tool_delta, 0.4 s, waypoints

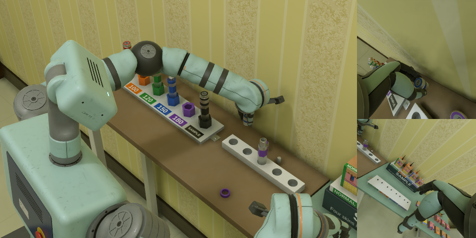R 208 908 632, 0 100 0, 82 0 57, 81, tips 13 -10 103, 18 89 104, 3 90 105. L 140 1173 1276, 11 99 4, 33 0 -94, 20, tips 13 -21 105, 20 -55 106, 5 -53 105. Base. Camera 1237, -3 67 74, 100 5 0

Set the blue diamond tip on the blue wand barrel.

R501500500500500500500 L486471438497499521485t501490498i499506498m500504499 B500500500
